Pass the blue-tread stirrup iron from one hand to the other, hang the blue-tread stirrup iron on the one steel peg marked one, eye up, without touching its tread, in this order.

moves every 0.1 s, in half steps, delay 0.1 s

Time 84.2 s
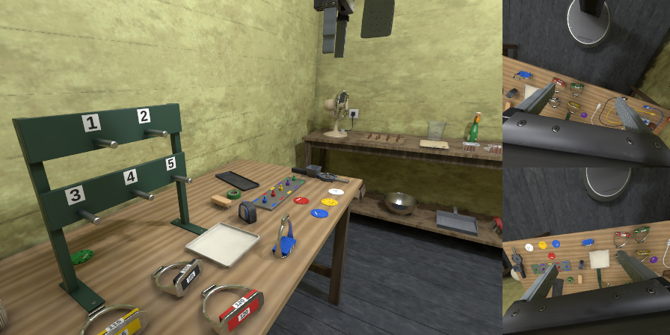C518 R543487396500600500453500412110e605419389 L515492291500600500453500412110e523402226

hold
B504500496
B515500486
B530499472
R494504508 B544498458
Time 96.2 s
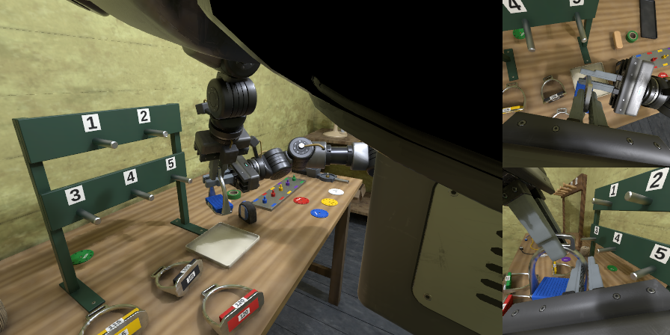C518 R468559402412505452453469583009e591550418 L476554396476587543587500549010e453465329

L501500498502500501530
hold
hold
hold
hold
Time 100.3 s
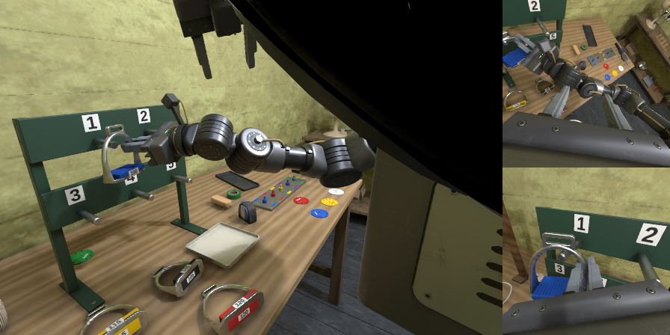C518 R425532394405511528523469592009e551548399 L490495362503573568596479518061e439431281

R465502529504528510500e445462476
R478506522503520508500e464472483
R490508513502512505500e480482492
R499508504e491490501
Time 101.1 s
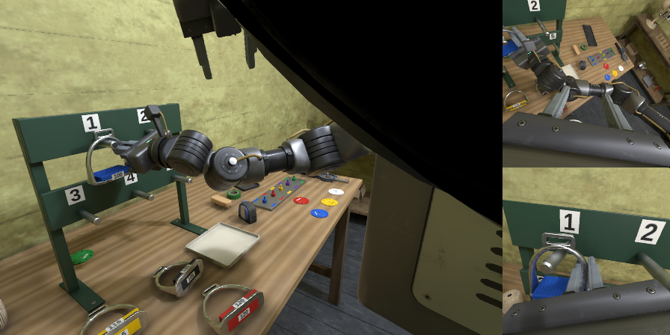C518 R418535399411504545541467585009e539539396 L490495362503573568596479518061e439431281

hold
hold
hold
R503496499
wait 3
R501498498
R501502498e499494504
R501504498e497490507
R500506500e498488510
R500498500e501502498
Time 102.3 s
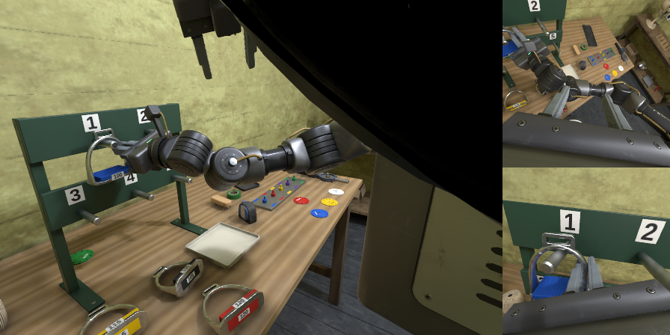C518 R419535398411503545541467585009e539537397 L490495362503573568596479518061e439431281

hold
hold
hold
hold
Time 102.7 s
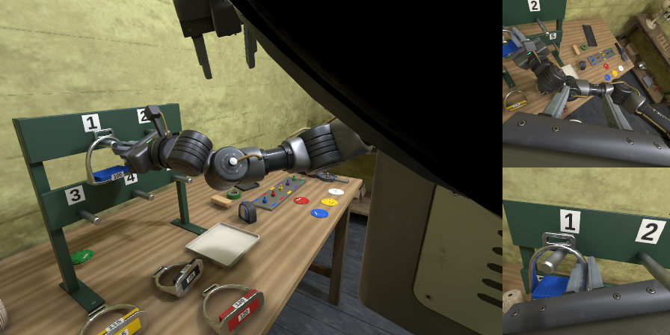C518 R418535398411504544541467585009e539538397 L490495362503573568596479518061e439431281

hold
R502498501500500500515
hold
hold
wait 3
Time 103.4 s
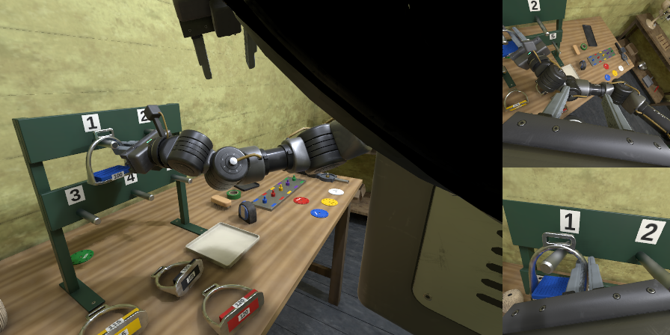C518 R419535399411504545541467585009e539538397 L490495362503573568596479518061e439431281

hold
hold
hold
R509500495
R519500490e507494516
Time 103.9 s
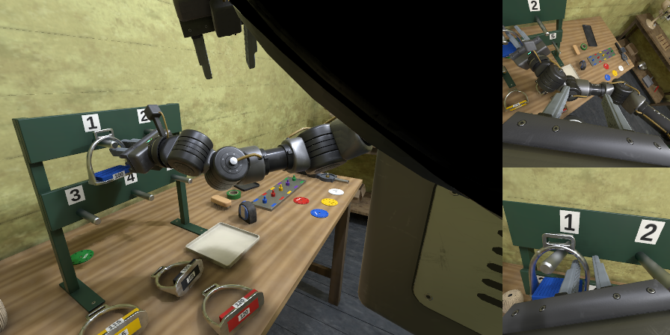C518 R419535399411504545541467585024e539538397 L490495362503573568596479518061e439431281

R535498482e512488529
R548496478500498500500e517480539
R555498470500492500500e524474548
R558496467500486500519e531466558
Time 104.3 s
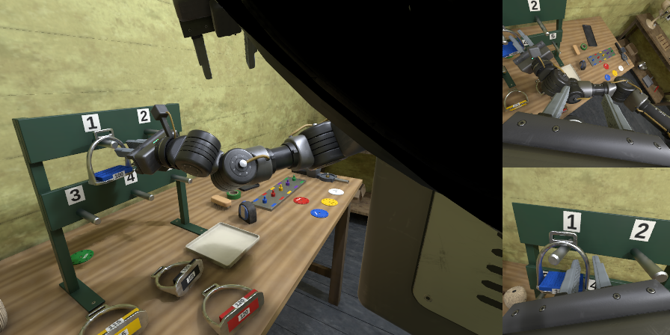C518 R426534395410504544540467585024e543535404 L490494362503573568596479518061e438431281

R560498464500476500500e546474564
R563498461500468500540e560484565
R559498461500464500500
R551498464500468500522
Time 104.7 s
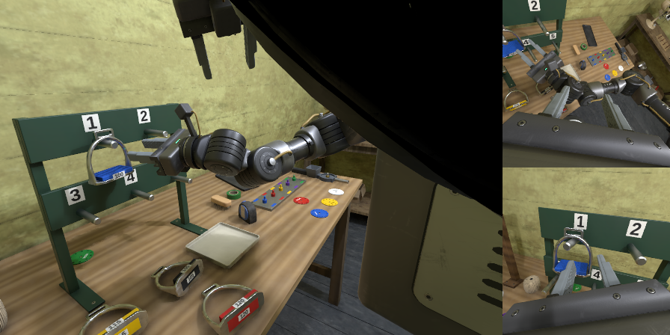C518 R435534389405504532529467590048e549532412 L490495362503573568596479518061e438431281

R536498474500476500500
R522500483500484500500
R510500491
hold
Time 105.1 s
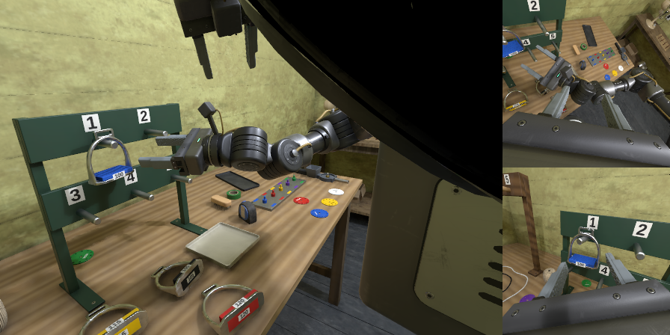C518 R443534384401504515513467594070e559530420 L490494362503573568596479518061e438431281

hold
hold
hold
hold
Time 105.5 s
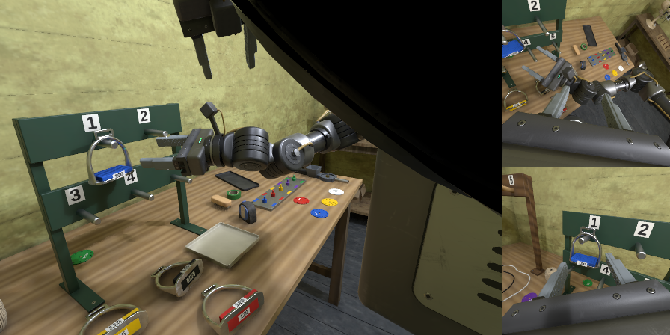C518 R444534383401504515513467594070e559530420 L490495362503573568596479518061e438431281

hold
hold
hold
hold
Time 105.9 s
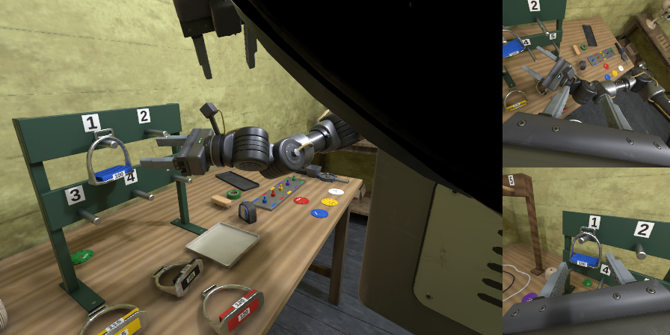C518 R444534383401504515513467594070e559530420 L490495362503573568596479518061e439431281

done
